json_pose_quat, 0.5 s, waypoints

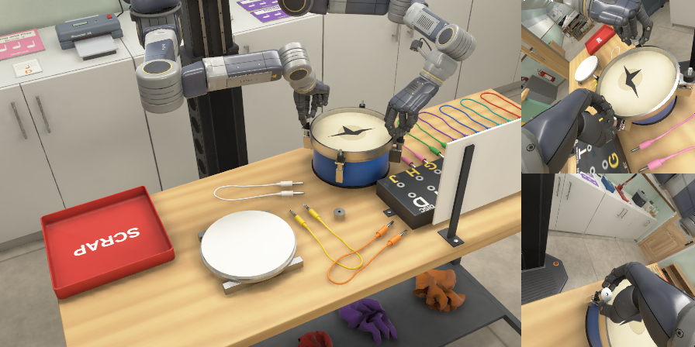R 350 58 133, 0 -1 -100, -58 81 -1, 28, tips 15 26 124, 24 68 125, 6 69 125, -10 43 56, -22 42 51. L 537 215 132, 0 1 -100, 10 99 1, 19, tips 14 -31 124, 24 -64 125, 6 -66 125, -10 -40 62, -21 -40 56. Base. Camera 1361 -614 866, -71 37 -60, 50 86 -6
{"right": {"position": [0.350, 0.058, 0.133], "rotation": [0.001, -0.307, 0.952, -0.004], "gripper": 0.028, "thumb": [0.015, 0.026, 0.124], "index": [0.024, 0.068, 0.125], "middle": [0.006, 0.069, 0.125], "ring": [-0.010, 0.043, 0.056], "little": [-0.022, 0.042, 0.051]}, "left": {"position": [0.537, 0.215, 0.132], "rotation": [0.003, -0.050, -0.999, -0.004], "gripper": 0.019, "thumb": [0.014, -0.031, 0.124], "index": [0.024, -0.064, 0.125], "middle": [0.006, -0.066, 0.125], "ring": [-0.010, -0.040, 0.062], "little": [-0.021, -0.040, 0.056]}, "base": [0.000, 0.000, 0.000]}

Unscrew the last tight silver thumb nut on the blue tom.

{"right": {"position": [0.349, 0.058, 0.133], "rotation": [0.000, 0.072, 0.997, -0.002], "gripper": 0.029, "thumb": [0.015, 0.025, 0.124], "index": [0.023, 0.070, 0.125], "ring": [-0.010, 0.041, 0.063], "little": [-0.021, 0.039, 0.057]}, "left": {"position": [0.537, 0.216, 0.133], "rotation": [0.000, 0.332, -0.943, 0.002], "gripper": 0.005, "thumb": [0.017, -0.046, 0.120], "index": [0.023, -0.056, 0.123], "middle": [0.006, -0.056, 0.122], "ring": [-0.010, -0.041, 0.057], "little": [-0.021, -0.041, 0.053]}}
